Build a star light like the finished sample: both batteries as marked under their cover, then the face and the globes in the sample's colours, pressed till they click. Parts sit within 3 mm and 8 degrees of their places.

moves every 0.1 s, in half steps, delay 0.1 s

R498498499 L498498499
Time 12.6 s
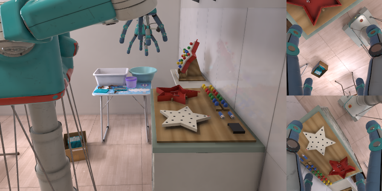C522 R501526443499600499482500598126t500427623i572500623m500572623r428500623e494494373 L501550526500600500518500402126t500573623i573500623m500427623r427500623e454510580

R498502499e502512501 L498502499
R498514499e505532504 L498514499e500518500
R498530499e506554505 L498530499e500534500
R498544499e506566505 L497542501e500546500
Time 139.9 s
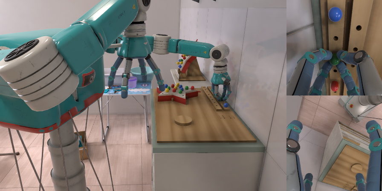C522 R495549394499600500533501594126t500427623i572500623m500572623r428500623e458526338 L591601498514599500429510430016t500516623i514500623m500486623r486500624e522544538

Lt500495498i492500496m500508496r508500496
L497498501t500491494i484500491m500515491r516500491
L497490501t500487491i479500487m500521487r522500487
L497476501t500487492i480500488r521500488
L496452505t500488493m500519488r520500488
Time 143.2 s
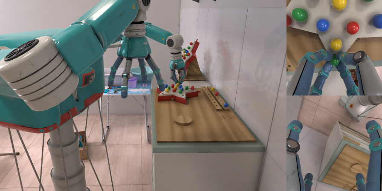C522 R495549394499600500533501594126t500427623i572500623m500572623r428500623e458526338 L548595543513599496413510451011t500513622i512500623m500488623r487500623e485525589

L498496499t500491495i485500492m500514492r515500491
Lt500497499i495500498m500505498r505500498
Lt500501500i501500500m500499500r499500500
L498494499t500502500i502500500m500498500r498500500
L500488500t500503500i503500500m500497500r497500500
L503478499t500503500i503500500m500497500
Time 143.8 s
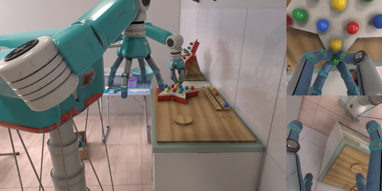C522 R495549394499600500533501594126t500427623i572500623m500572623r428500623e458526338 L548595543513599496413510451015t500515623i514500623m500486623r486500624e485525589

L519472498t500502500i503500500m500498500r498500500
L539470492500498500500i503500500m500497500r497500500
L566478488500488500500t500501500
L588488485500478500500i502500500m500498500e562530459
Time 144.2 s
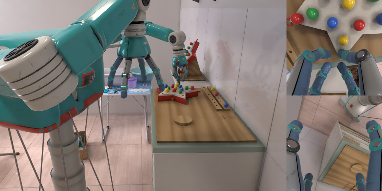C522 R495549394499600500533501594126t500427623i572500623m500572623r428500623e458526338 L552590542513599496414510450021t500518623i517500623m500483623r483500623e487525587

L596494482501474498500
L598496481501474498500t500501500m500499500
L596502482501478498500
L593506483501482498500
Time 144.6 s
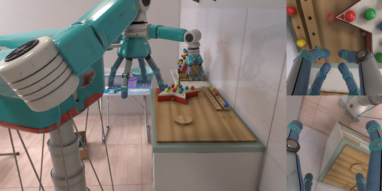C522 R495549394499600500533501594126t500427623i572500623m500572623r428500623e458526338 L572589538514599498424509436023t500519623i519500623m500482623r481500624e502532576

L582520487
L566532488
L538542494
L513542500
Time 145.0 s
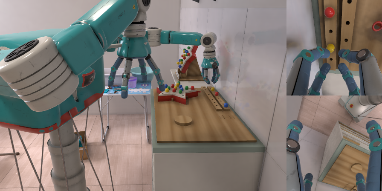C522 R495549394499600500533501594126t500427623i572500623m500572623r428500623e458526338 L588592535513599500429509430024t500519623i519500623m500481623r481500624e514539560

L501532503
L497518501
L497508501
hold
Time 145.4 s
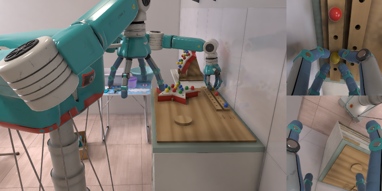C522 R495549394499600500533501594126t500427623i572500623m500572623r428500623e458526338 L591601534514599500429510430024t500519623i519500623m500481623r481500624e515542558

hold
hold
hold
L498498499t500497500i496500500m500504500r505500499
L498500499t500490500i490500500m500505500r506500499
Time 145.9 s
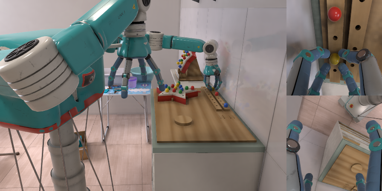C522 R495549394499600500533501594126t500427623i572500623m500572623r428500623e458526338 L591601534514599500429510431024t500519623i519500623m500481623r481500623e515543558

Li495500500m500505500r505500500
Lt500495500i495500500m500505500r505500500
Lt500498499i495500498m500505498r503500499
Lt500493496i488500494m500512494r511500494
L499488502t500490494i485500491m500515491r514500492
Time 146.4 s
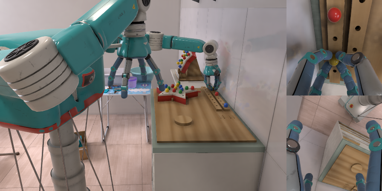C522 R495549394499600500533501594126t500427623i572500623m500572623r428500623e458526338 L591601534514599500429510431014t500513624i514500624m500485624r486500624e515543558

L496472503m500514492
L490448502t500491495r512500493
L478432500i487500493m500513493
L446434501500502500500
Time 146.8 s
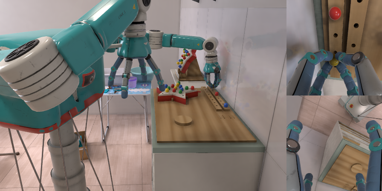C522 R495549394499600500533501594126t500427623i572500623m500572623r428500623e458526338 L591596534514599500429510431012t500512623i512500623m500486623r487500623e514540559

L413448500499506502500
L392470503499516502500t500491495i486500493m500514493r513500493
L386488502500528500500t500489494i484500491m500516491r515500492
L386496502500536500500t500488493i482500490m500518490r517500491
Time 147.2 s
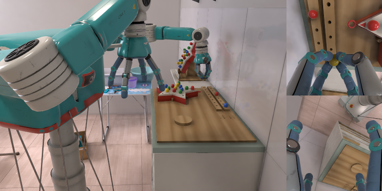C522 R495549394499600500533501594126t500427623i572500623m500572623r428500623e458526338 L578586534514599499427510433012t500512623i512500623m500486623r487500622e505533573

L386498502499540502500i481500489m500519489r518500490
L386498502499540502500
L386498500499540502500
L391500500499536502500
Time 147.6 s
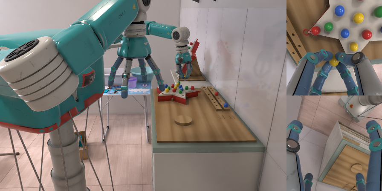C522 R495549394499600500533501594126t500427623i572500623m500572623r428500623e458526338 L551586535514599496410511458011t500511623i512500623m500486623r487500622e489525586

L397500501499532502500
L415502501499520502500
L433506501499510502500
L457510501t500490494i484500491m500516491r515500492
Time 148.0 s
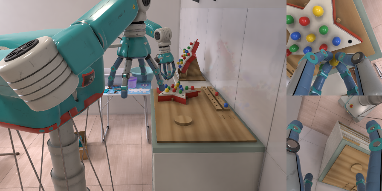C522 R495549394499600500533501594126t500427623i572500623m500572623r428500623e458526338 L532586535513599493403511478011t500511623i512500623m500486623r487500622e475515591

L478508500t500492495i487500493m500513493r512500493
L491504500
L496500500
hold
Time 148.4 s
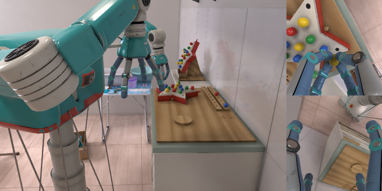C522 R495549394499600500533501594126t500427623i572500623m500572623r428500623e458526338 L524588535512599492403510480012t500512622i512500623m500486623r487500622e472513592

hold
L499510502
L499520502
L499528502
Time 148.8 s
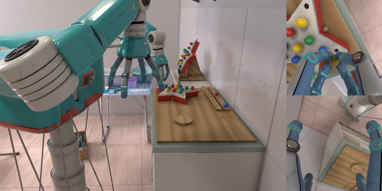C522 R495549394499600500533501594126t500427623i572500623m500572623r428500623e458526338 L524589535512599492403510480012t500512622i512500623m500486623r487500622e472513592

L499528502
L498522499
L498514499
hold
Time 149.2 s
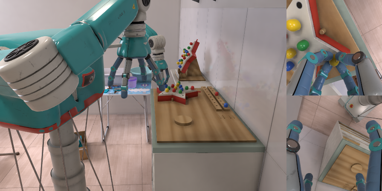C522 R495549394499600500533501594126t500427623i572500623m500572623r428500623e458526338 L524595535512599492403510480012t500512622i512500623m500486623r487500622e474515592

Lt500491495m500514492r513500493
Lt500489494i484500491m500516491r515500492
L500502500t500488494i483500490m500517490r517500491
Lt500490495i486500492m500514492r514500493
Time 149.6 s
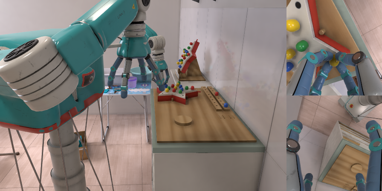C522 R495549394499600500533501594126t500427623i572500623m500572623r428500623e458526338 L524596536512599492403510480012t500512622i512500623m500486622r487500622e474516592

Lt500497498i495500498m500505498r505500498
L500500500t500501500i501500500m500499500r499500500
Lt500502500i502500500m500498500r498500500
L500498500t500503500i503500500m500497500r497500500
L498488499t500503500i503500500m500497500r497500500
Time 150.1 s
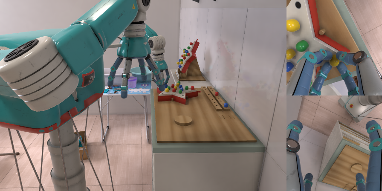C522 R495549394499600500533501594126t500427623i572500623m500572623r428500623e458526338 L524596535512599492403510480015t500514623i514500623m500485623r485500622e474516592

L501476498
L519468485t500502500i503500500r499500500
L540466468500498500500t500502500i503500500r499500500
L559476451500490500500t500502500m500499500e569544478
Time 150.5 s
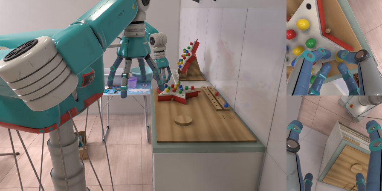C522 R495549394499600500533501594126t500427623i572500623m500572623r428500623e458526338 L526591533512599492403510480021t500517623i517500623m500482623r482500622e475516591

L576486439500482500500e589556463
L583494431500476500500e595558451
L583496431500472500500e592554438
L583498431501470498500e585546430
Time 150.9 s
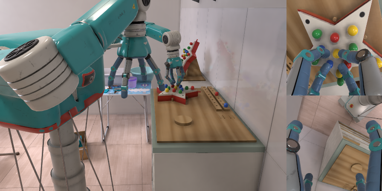C522 R495549394499600500533501594126t500427623i572500623m500572623r428500623e458526338 L540589522512599493405509469023t500518623i519500623m500481623r482500622e492527584

L583498431499470497500e577538424
L583498431499470497500e567532422
L582496433501470498500e562526414
L583496431501472498500e556518407
